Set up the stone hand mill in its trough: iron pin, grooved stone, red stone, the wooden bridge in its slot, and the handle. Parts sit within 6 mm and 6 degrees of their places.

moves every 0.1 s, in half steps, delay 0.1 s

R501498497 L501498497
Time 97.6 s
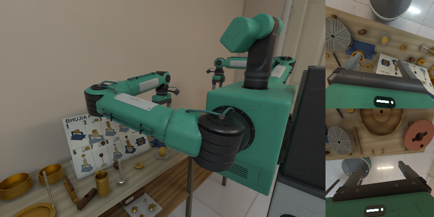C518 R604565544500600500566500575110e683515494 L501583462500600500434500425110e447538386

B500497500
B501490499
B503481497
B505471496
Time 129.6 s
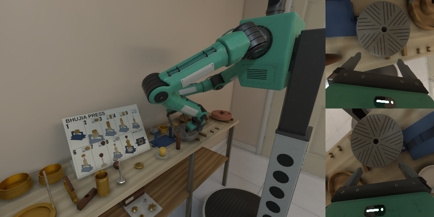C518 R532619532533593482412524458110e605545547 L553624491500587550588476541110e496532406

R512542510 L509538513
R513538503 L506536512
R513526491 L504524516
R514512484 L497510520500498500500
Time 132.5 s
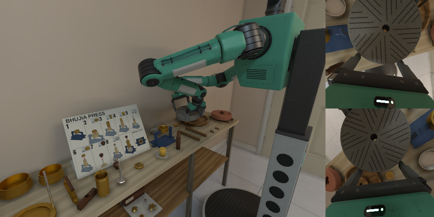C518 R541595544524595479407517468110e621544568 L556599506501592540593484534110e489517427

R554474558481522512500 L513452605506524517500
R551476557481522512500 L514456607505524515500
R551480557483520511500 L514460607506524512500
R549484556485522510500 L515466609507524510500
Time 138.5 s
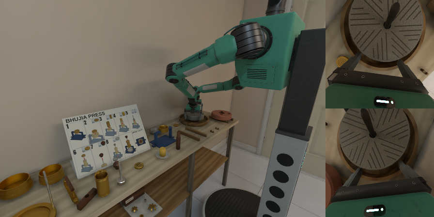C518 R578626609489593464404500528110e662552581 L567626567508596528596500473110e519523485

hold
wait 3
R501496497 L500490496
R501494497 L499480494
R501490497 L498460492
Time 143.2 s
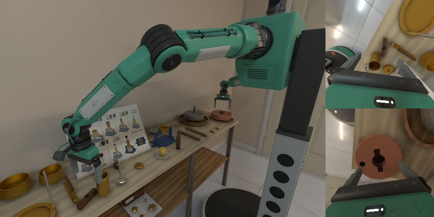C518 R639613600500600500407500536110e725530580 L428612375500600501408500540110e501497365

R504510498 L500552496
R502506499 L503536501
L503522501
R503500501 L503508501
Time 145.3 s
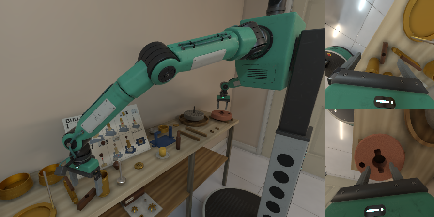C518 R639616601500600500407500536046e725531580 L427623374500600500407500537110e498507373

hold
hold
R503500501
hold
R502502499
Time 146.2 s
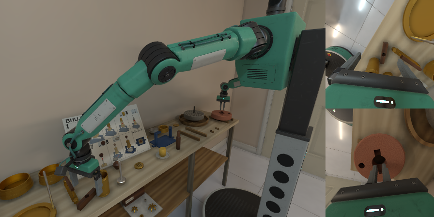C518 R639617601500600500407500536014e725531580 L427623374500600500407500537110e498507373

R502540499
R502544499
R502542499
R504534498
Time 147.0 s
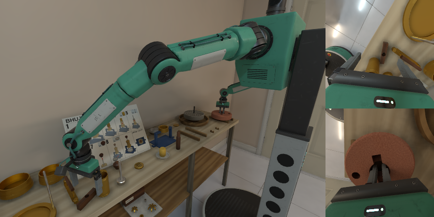C518 R639630600500600500407500536014e722538578 L427623374500600500407500537110e498507373

hold
R503500501500500500538
hold
R502504499
hold
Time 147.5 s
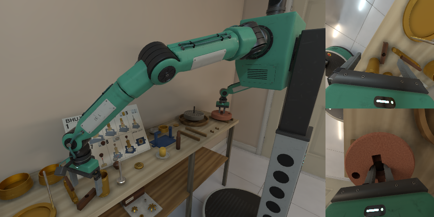C518 R639630601500600500407500536025e722538578 L427623374500600500407500537110e498507373

hold
hold
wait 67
R502492499
R502482499
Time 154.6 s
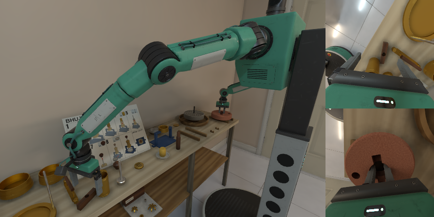C518 R639630601500600500407500536025e722538578 L427623375500600500407500537110e498507373

R499462498
R495440498
R479420499501504502500
R467414497501506502500
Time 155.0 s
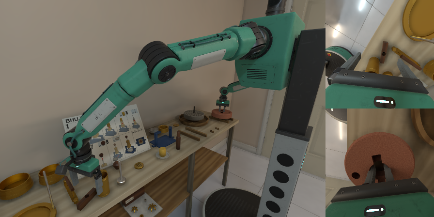C518 R639625600500600500407500537025e723536578 L427623375500600500407500537110e498506372

R449418492501510502500
R436424492500512500500
R422432488500512500500
R418436488501514502500
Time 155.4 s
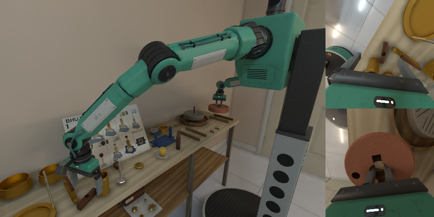C518 R628612599501600500410501544025e719536581 L427623375500600500407500537110e498506372

R418438483501514502500
R419438485501514502500
R416442484499514503500
R416446484499516503500
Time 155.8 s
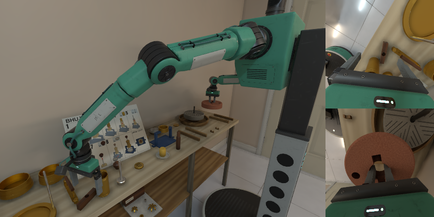C518 R611602596501600500415501553025e705542583 L427623375500600500407500537110e498506372

R415452483501516502500
R413454483501516502500
R412458482501516502500
R415460483501514502500
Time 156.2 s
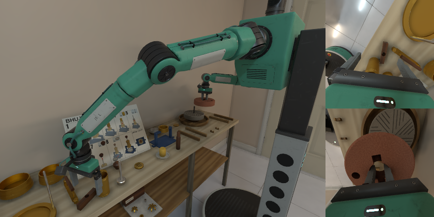C518 R593595592500600500423500563025e688547584 L427623375500600500407500537110e498506372

R422466483499514503500
R433472487499512503500
R450484490500508500500
R465494493500506500500
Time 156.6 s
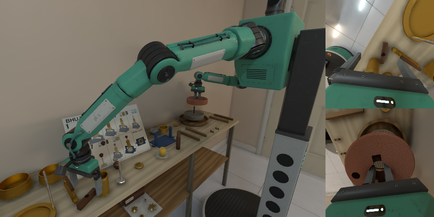C518 R576592589500600500429500571025e671550583 L427623375500600500407500537110e498506372

R484506495
R496512496
R503514496501500502500
R504508498
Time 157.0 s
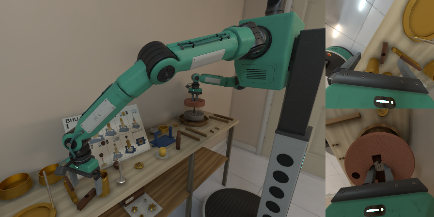C518 R572597589500600499431501572025e665552582 L427623375500600500407500537110e498506372

R504500500
R504492498
hold
R504484498
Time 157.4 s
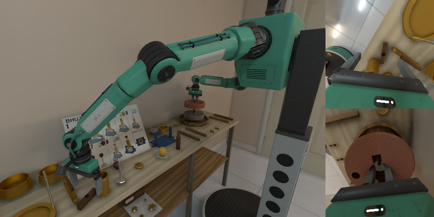C518 R572600588500600500431500572025e666553581 L427623375500600500407500537110e498506372

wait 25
R502488499
R504496498
R503510496
R503520496
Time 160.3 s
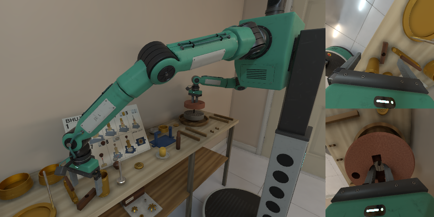C518 R572601589500600500431500572025e666553580 L427623375500600500407500537110e498506372

R503530496
R504532498
R504526498
R504518498
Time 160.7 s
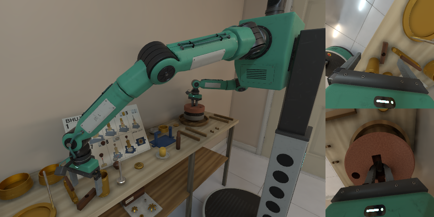C518 R572610588500600500431500572025e666555578 L427623375500600500407500537110e498506372

R504510498
R504506498
R502496499
R504498498
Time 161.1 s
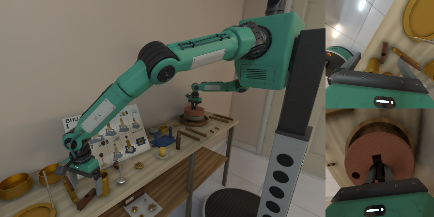C518 R572616588500600500431500572025e666557577 L427623375500600500407500537110e498506372

hold
hold
hold
R504498498500500500492
hold
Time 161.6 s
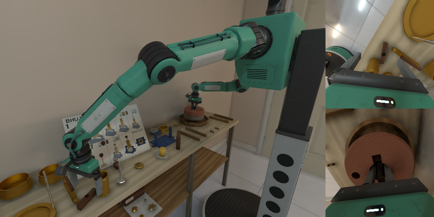C518 R572616588500600500431500572025e666557577 L427623375500600500407500538110e498506372

R504500500500500500497
R504500500
hold
hold
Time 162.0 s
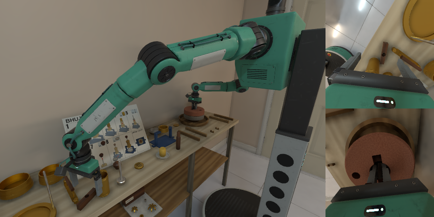C518 R572616588500600500431500572015e666557577 L427623374500600500407500537110e498506372

R504498500500500500505 L503496501500500500460
L503496501500500500460
L503496501500500500460
hold
hold
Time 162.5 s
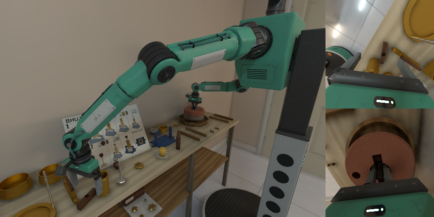C518 R572616588500600500431500572020e666557577 L427623375500600500407500537110e498506372

hold
L504496498500500500460
L504496498500500500464
hold
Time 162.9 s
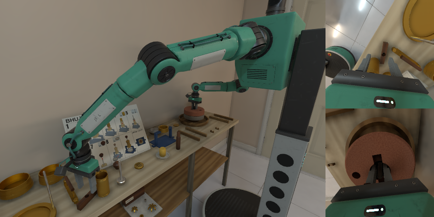C518 R572616588500600500431500572020e666557577 L427623374501600500407500538043e498507372

L503496501
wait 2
R502496499
R502490499 L501500502
R502480499 L498506505
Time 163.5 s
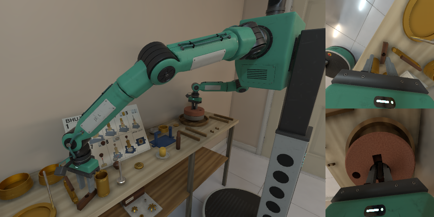C518 R572615588500600500431500572020e666557577 L427623374501600500407500537036e498507372

R503464501 L493514508500498500500
R503448501 L490520512
R501440502 L492526511499498503500
R500438500 L492528511499498503500
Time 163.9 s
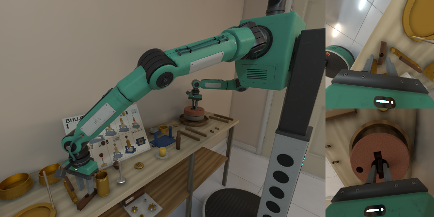C518 R573607588500600500431500572020e666555578 L425627376501600500407501537036e497511377

R502442499 L496532504
R504448500 L499534503
R503460501 L501528502
R503472501 L503518501
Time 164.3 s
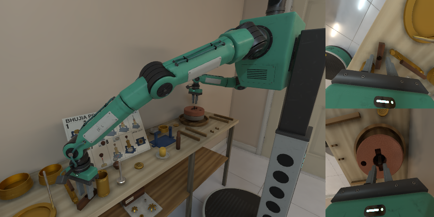C518 R572596588500600500431500572020e666552581 L424635377500600500407500536036e497520383

hold
hold
hold
R502498499
L504496500500500500464
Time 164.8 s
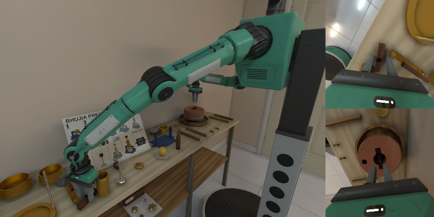C518 R572594588500600500431500572020e665551582 L424637377500600500407500536036e498524386

hold
hold
hold
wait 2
R504498500500500500540 L503488501
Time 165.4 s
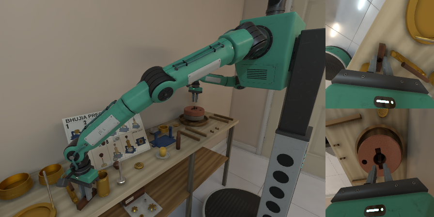C518 R572594588500600500431500572020e665551582 L424637377500600500407500536017e498524386

R505498502 L503476501
R508498503 L502456499
R510498502 L501438497
R512498501 L500418496
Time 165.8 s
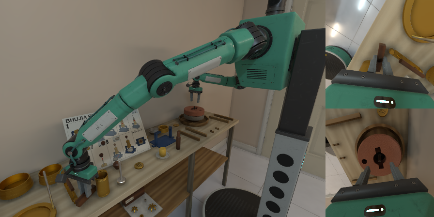C518 R573593589500600500431500572060e666551582 L424631377500600500407500536017e497519382

R514498502 L499404498
R518498504 L499396498
R521498505 L502398504e511436456
R521496505 L513408516
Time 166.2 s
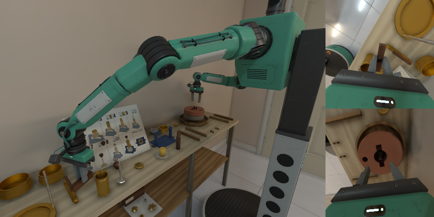C518 R576593589500600500431500572060e668551582 L423612377500600500407500536017e498503371

R523496506 L526426534
R526496507 L544446556500504500500
R529496508 L557464577
R531496509 L570480594500506500500
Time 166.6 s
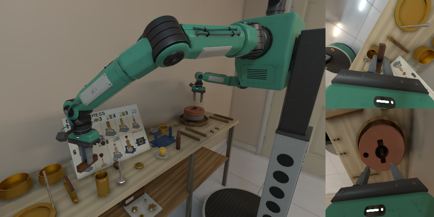C518 R580593590500600500431500572060e672550583 L429598385499600500407500537017e503493361

R534498510 L581490607501506497500
R537498511 L584494612502508499500
R539496510 L583494611500508500500
R541496511 L583496611500506500500
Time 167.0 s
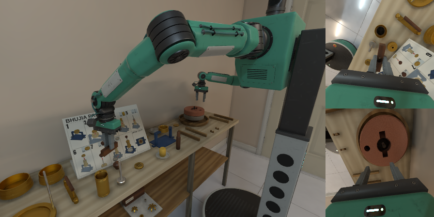C518 R587593593500600500431500572060e679549584 L444596407500600500409500542017e506491357

R541496511 L583496611502506499500
R542496512 L583496611502506499500e473504536
R542496512 L583494611500506500500e469502545
R542496512 L583494611500508500500
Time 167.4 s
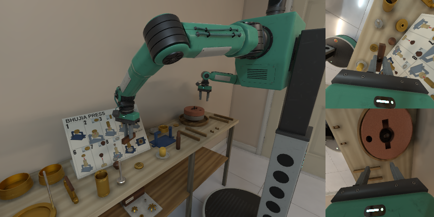C518 R595592595500600500431500572060e687547585 L461596431500600500411500545017e503492361

R542498512 L582496609499508498500
R541494511 L583494611502506499500
R541496511 L582494609502506499500e463510577
R541496511 L582494609500506500500
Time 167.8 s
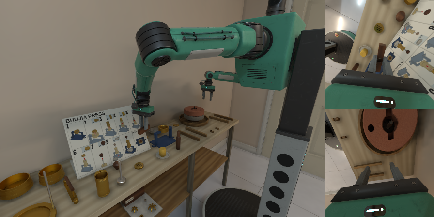C518 R603591598500600500431500572060e695545585 L477595454500600500413500550017e496494372

R541496511 L580494610500508500500
R542496512 L582496609500508500500
R542496512 L581496607500506500500e473516610
R541496511 L582494609500506500500e478516616
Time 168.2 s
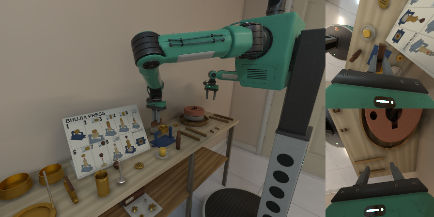C518 R611591600500600500431500572060e703541585 L494595477500600500416500554017e489497391

R541496511 L579494608502506499500e486516619
R541496511 L579496608502506499500e493516624
R540494509 L579496608500506500500
R540496509 L579496608500508500500
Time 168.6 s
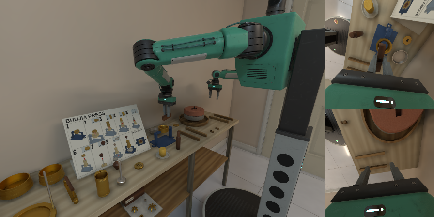C518 R620590603500600500431500572060e711537584 L510594500500600500418500558017e485500415

R541496511 L578496606502508499500
R539496510 L577494607503506501500e526516622
R538494508 L577496604501506502500e535510626
R536494509 L579494608500508500500
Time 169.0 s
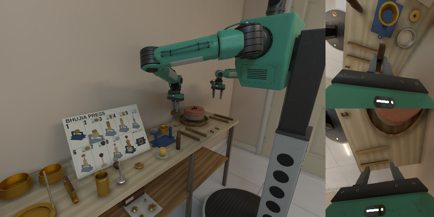C518 R628590605500600500431500572060e718532584 L527593523500600500421500562017e489504441

R533496508 L578496606502506499500
R530496505 L577496607502506499500
R527494504 L576496605503506501500e567514610
R524496503 L577494607503508501500e575508608
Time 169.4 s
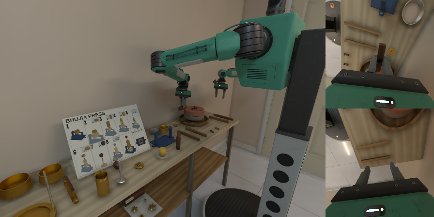C518 R634589607500600500431500572060e724527583 L543593547500600499424501565017e499508466

R524496503 L576494605501508502500e583510602
R521496503 L577494604500506500500e591514595
R517496503 L577496604502506499500e601516593
R514496502 L571500596502506499500e601514579
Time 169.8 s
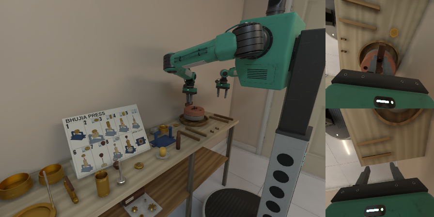C518 R639589609500600500431500572060e728523582 L559592569500600499428501569017e515510487

R512496501 L560506584503506501500e600516568
R511496499 L546508564503504501500e586518551
R508496498 L532510545e567512535
L516510523e545510522
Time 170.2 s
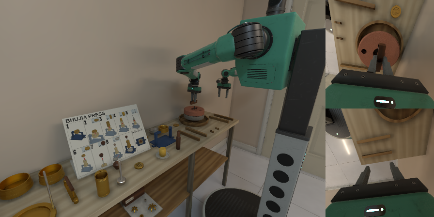C518 R642589610500600500431500572060e730521582 L571594586500600500430500572017e535513502

R501498497 L505508509
L500504500500502500500
R501498497
L501500497
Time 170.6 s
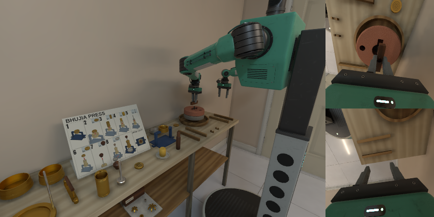C518 R642589610500600500431500572060e730520582 L573596589500600500431500572017e540514504

hold
hold
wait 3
R497496495 L496498493
hold
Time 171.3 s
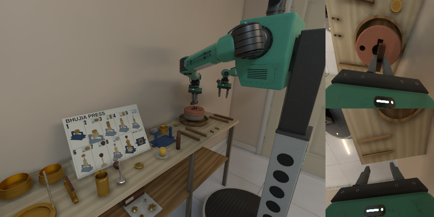C518 R642589610500600500431500572060e730520582 L573596589500600500431500572017e541514505

hold
L500496496
hold
hold
L500500496502500499500
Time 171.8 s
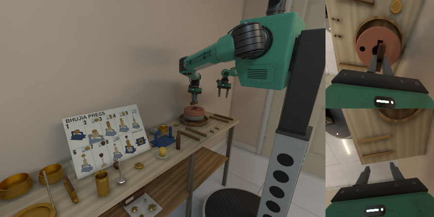C518 R642589609500600500431500572060e730520582 L572596588500600500431500572017e540514504

L502504495
L503512492504500498500
L504520491
L503526492502500499500
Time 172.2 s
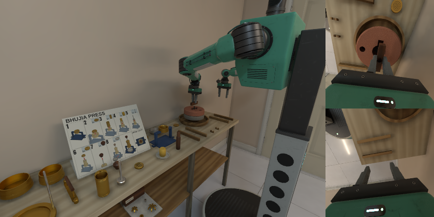C518 R642589609500600500431500572060e730520582 L573597588501600501431500572017e539515503

L502526495
L501526497
L501526497
L499524498
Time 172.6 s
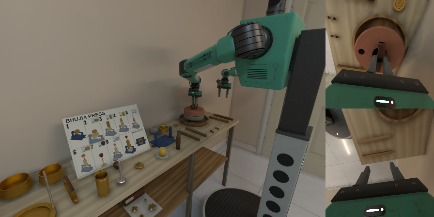C518 R642589609500600500431500572060e730520582 L573603587501600502431500572017e541519503

L499522498
L501518497
L501510497
L501504497
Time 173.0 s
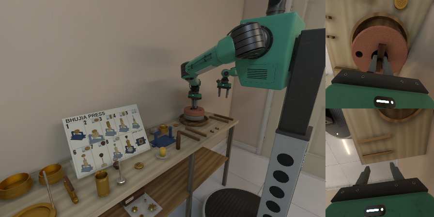C518 R642589609500600500431500572060e730520582 L573608588501600501431500572017e543522503

hold
hold
L500498496502500499510
L500498496502500499508
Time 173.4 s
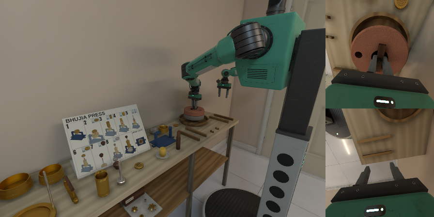C518 R642589609500600500431500572060e730520582 L573609588501600501431500572017e544522503

hold
hold
hold
hold
L499490498500500500540
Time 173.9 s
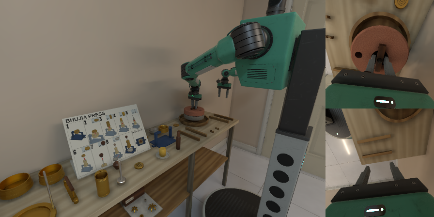C518 R642589609500600500431500572060e730520582 L573609588501600502431499572025e543522503

L498478496500500500540
L498458496500498500540e488476504
L497444490500494500540e476466501
L491438473502484504531e458462492
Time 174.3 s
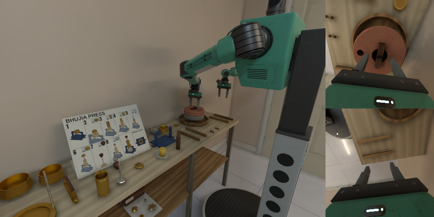C518 R642589609500600500431500572060e730520582 L573604588501600502430499572065e541520503

L485440454503472505500e440460479
L475456428505454509500
L467474404504438512500
L461490383505424513500
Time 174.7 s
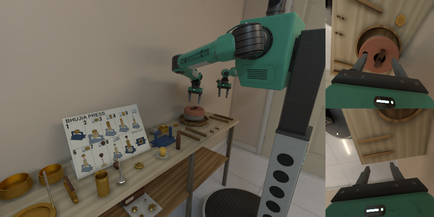C518 R642589609500600500431500572060e730521582 L569593576495600504414494551084e528511498

L457500371505416515500
L456508365505414515500e437502438
L456508363505412515500e442504435
L455508362508412516500e443510428
